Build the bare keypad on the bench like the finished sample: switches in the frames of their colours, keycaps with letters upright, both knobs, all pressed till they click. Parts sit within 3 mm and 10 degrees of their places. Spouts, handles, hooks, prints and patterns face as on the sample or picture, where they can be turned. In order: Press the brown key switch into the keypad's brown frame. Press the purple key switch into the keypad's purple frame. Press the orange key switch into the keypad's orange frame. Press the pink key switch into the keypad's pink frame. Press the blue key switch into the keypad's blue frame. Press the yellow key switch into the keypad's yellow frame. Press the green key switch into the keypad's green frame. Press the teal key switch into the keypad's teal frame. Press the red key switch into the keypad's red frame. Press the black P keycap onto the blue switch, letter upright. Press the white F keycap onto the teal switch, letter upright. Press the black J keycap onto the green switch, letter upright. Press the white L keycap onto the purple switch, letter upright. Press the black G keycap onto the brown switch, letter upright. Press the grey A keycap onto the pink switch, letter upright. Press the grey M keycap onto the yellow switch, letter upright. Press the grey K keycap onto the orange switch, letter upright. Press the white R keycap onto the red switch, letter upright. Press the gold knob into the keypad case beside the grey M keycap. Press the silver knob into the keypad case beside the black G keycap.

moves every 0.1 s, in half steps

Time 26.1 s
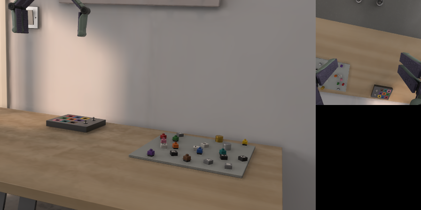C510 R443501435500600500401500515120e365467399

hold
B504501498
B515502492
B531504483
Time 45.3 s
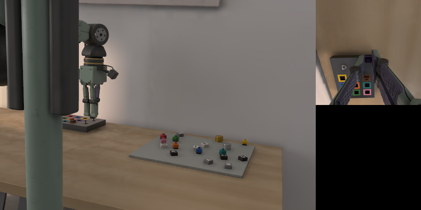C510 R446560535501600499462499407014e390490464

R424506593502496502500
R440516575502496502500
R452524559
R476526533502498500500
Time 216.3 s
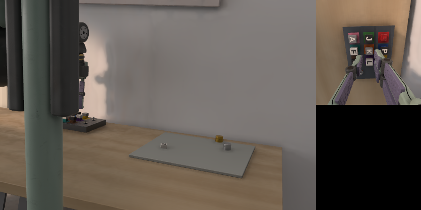C510 R429559552500600500538500592025e397487468

R567492450500528500500
R589500436500536500500
R597502430498540500500
R604500426498544500500
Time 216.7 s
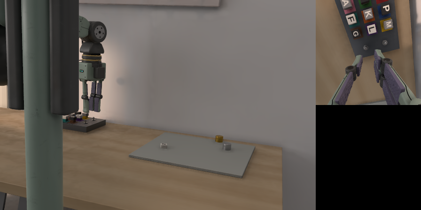C510 R448558538500600500562500578025e395483465

R606500427498544500500
R606500425500544500500
R606500425500544498500
R602500426498542498500
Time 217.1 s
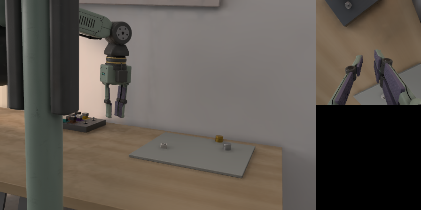C510 R470558522500600501584500555025e399480467

R602500426498542500500
R604500428498544500500
R606500425498544500500
R602504428498542500500
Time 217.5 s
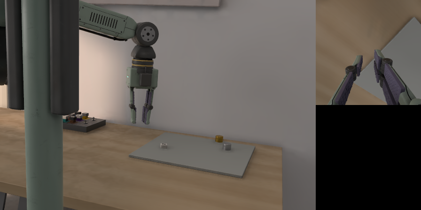C510 R491558507499600500596500527025e408479471

R597508430500540500500
R582522442500534498500
R560534459500524498500
R533536476498514500500
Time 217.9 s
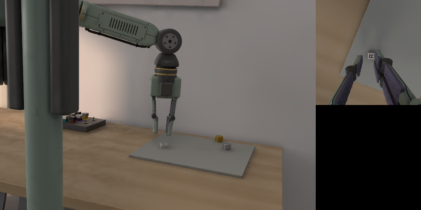C510 R506563496500600500600500506025e419481476

R515526490498506500500
R504514497500502498500
R500506500
hold
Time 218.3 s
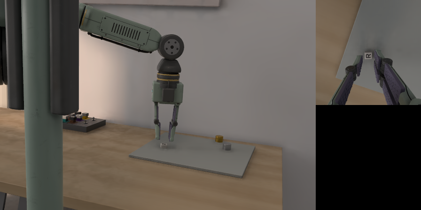C510 R507566495500600500600500504025e421483477

hold
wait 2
R500506500
R500512500500498500500
R500520500
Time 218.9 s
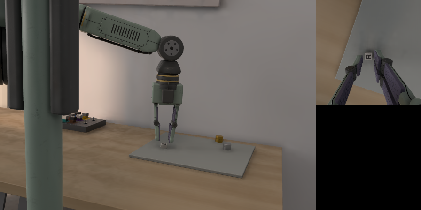C510 R507567495500600500600500505025e421484477

R500524500
R500522500
R500514500
R500506498
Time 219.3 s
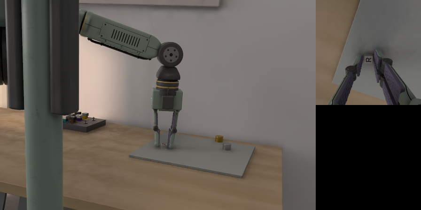C510 R507571495500600500600500505025e421486478

hold
R500502500
hold
hold
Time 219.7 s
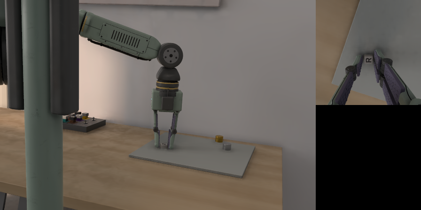C510 R507571495500600500600500505025e421486478

hold
R500500500500500500475
hold
hold
hold
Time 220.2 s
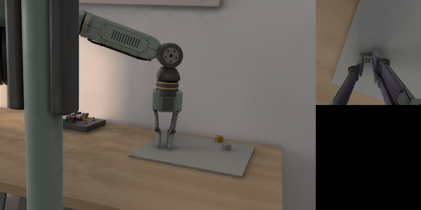C510 R507571495500600500600500505018e421486478

hold
hold
hold
hold
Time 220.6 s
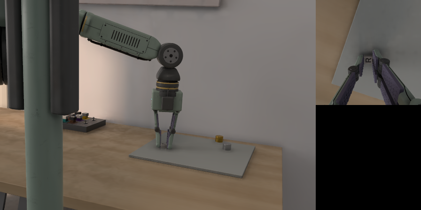C510 R507571495500600500600500505018e421486478

R500484500
R498468502
R491452507500506500500
R480446518500514500500
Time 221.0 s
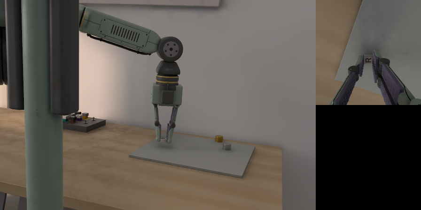C510 R506566496500600500600500503017e420483477

R457458535500528500500
R437478553500542502500
R419494567498554502500
R408500577500562500500
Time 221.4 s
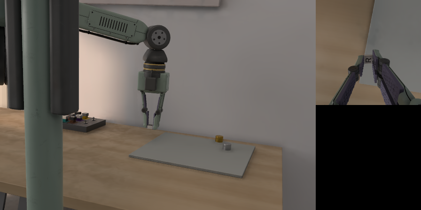C510 R497560504500600500598500481017e412483474

R404502579500566500500
R401502580502566500500
R404500579502566500500
R404500579500566500500
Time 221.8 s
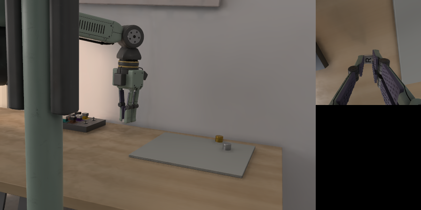C510 R475560522501600500577500436017e401488470

R403500581500568500500
R404500579502566502500
R404500579502566502500
R406500579502566500500
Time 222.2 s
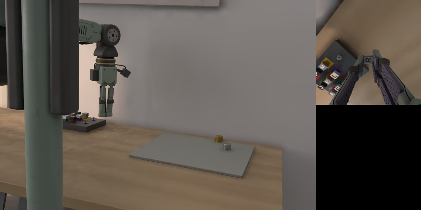C510 R457560536500600500545499411017e397493469

R403502581502568500500
R404500579502566500500
R408500577502564502500
R412502576502562502500
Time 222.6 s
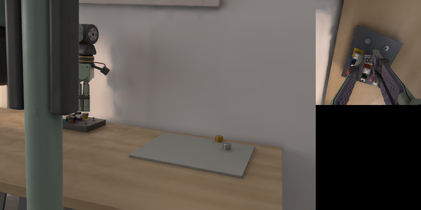C510 R437560552501600499500499400017e400497471

R426510563502552502500
R446516546502540500500
R470516527502524502500
R488512513502512502500
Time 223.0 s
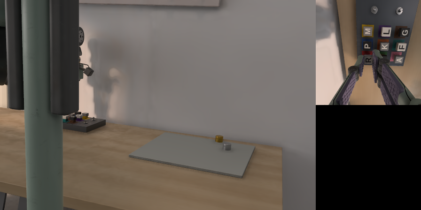C510 R423562564501600499466500406017e407501475

hold
R502502502
hold
hold
R502502500
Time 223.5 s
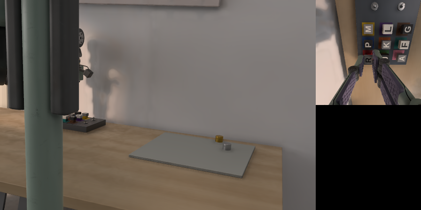C510 R422563565500600500464500407017e407501476

R502504502
R502508502
R500510500
R500510500
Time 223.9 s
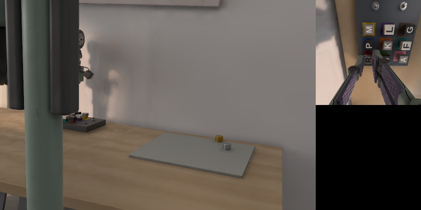C510 R423565565500600500464500407017e408502476

R500510500
R500508500
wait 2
R500512500
R500518500
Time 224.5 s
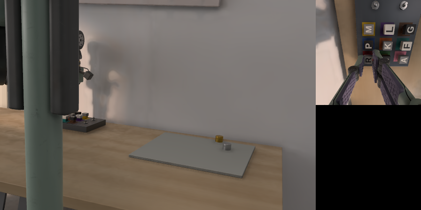C510 R423565565500600500464500407017e407503476

R500524500
R500528500
R500530500
hold
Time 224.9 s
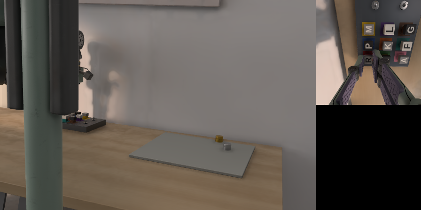C510 R423565565500600501464501407017e407503476

hold
hold
R500518500
R500508500
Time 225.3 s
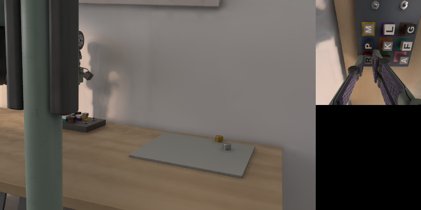C510 R423565565500600500464500407017e407503476

R500502500
R500496500
hold
hold
R500496500500500500510
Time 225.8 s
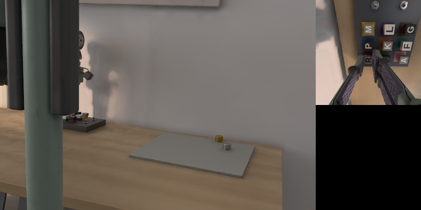C510 R423565565500600500464500407017e407503476

R500496500500500500508
hold
hold
hold
hold
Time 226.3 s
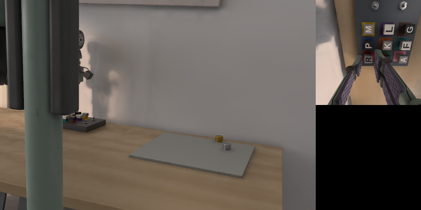C510 R423565565500600500464500407026e407502476

R500486500
R502474500
R512464498
R527468491
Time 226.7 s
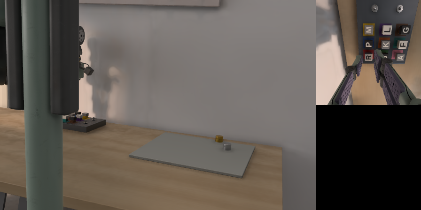C510 R423561565500600500464500407026e408500476

R553480480
R578492471
R599500466
R610502461500502500500
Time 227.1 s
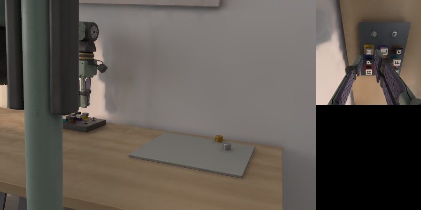C510 R438558560500600500464500407026e407497475

R620502459
R618500458
R622500459
R620500459498502498500
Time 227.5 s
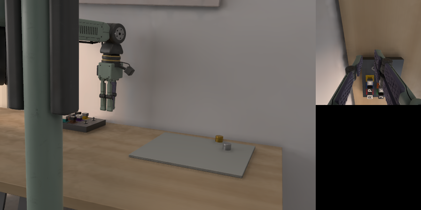C510 R463558551499600500464500407026e411496477

R618500458
R620500459
R620500459500502500500
R620500459
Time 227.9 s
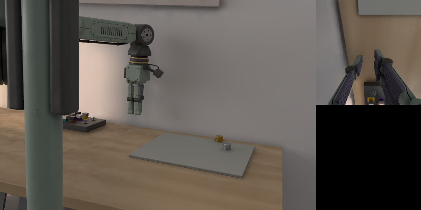C510 R487558542500600500462500407026e422495480

R620500459
R616500460
R618500458500502498500
R620500459
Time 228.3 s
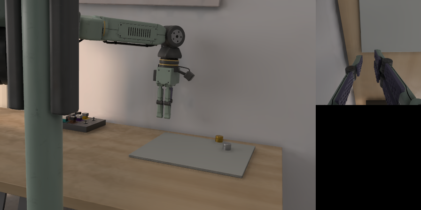C510 R511558534500600500462500408026e437495482

R620500459
R620502459
R614504460500502500500
R610508461
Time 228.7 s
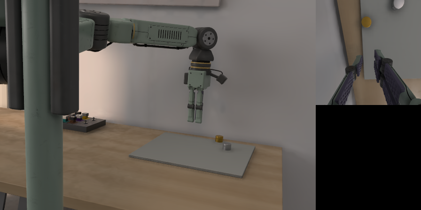C510 R535558525500600500461500408026e457496481

R593520467
R567532478
R538534489
R517528494
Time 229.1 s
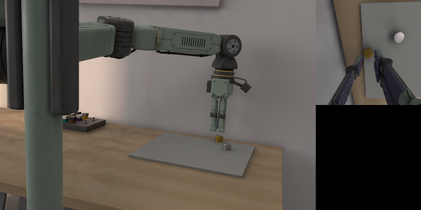C510 R551564520500600499460499408026e471500478

R504514499
hold
R500500500
hold
hold
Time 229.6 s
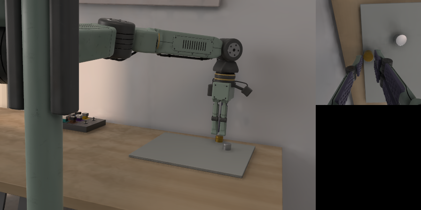C510 R551565520500600500460500408026e471501479

hold
R500500500500500500506
hold
hold
hold
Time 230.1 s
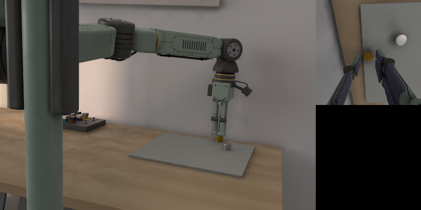C510 R551565520500600500460500408032e471501479

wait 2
R500506500
R500512500
R500518500
R502520500
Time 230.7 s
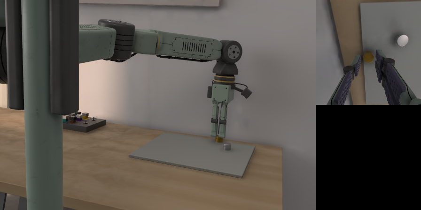C510 R551567520500600500460500408032e471502479

R500518500
R500512500
R500506500
hold
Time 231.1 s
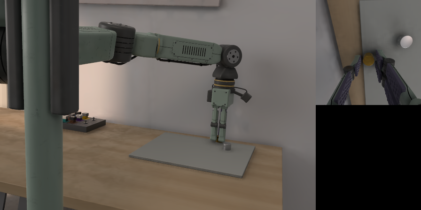C510 R551570520500600500460500408032e471503479

hold
hold
R500500500500500500468
hold
hold
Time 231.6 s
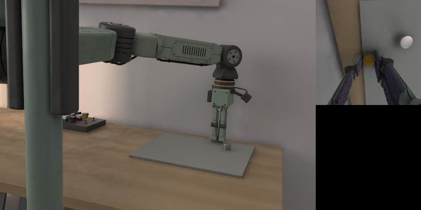C510 R551570520500600500460500408025e471503479

hold
hold
hold
hold
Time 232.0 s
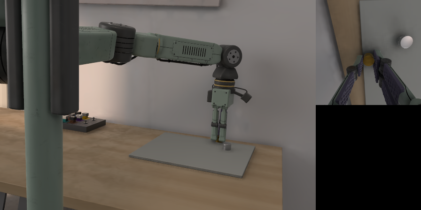C510 R551570520500600500460500408022e471503479

hold
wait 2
R500486500
R498468500
R488450502
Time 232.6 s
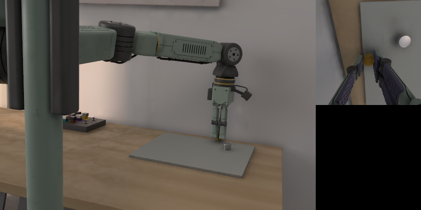C510 R551567520500600500460500408022e471502479

R473446509
R445458517
R420478524
R397494534500498500500
